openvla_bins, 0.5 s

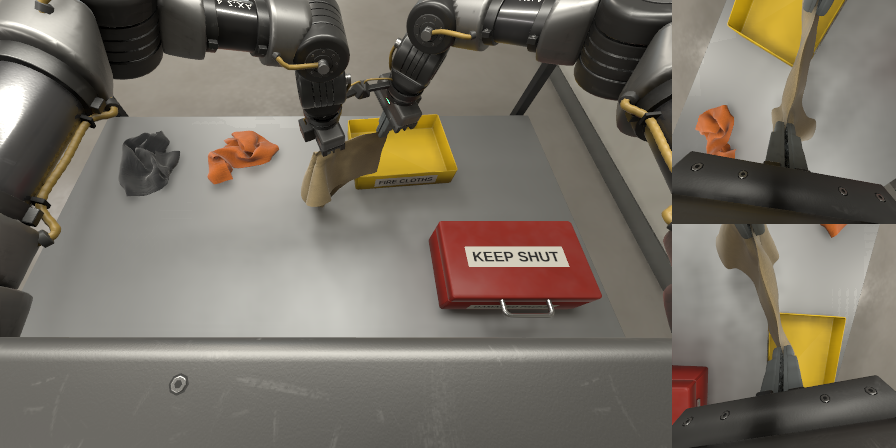R 109 -217 709, -16 31 94, -37 -90 23, 2. L -25 -169 682, 0 26 97, 38 89 -24, 2. Base. Head 0 61. Camera 743, 0 -48 -87

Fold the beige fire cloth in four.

134 101 140 141 136 154 0 130 89 147 141 136 155 0 128 128 128 128 128
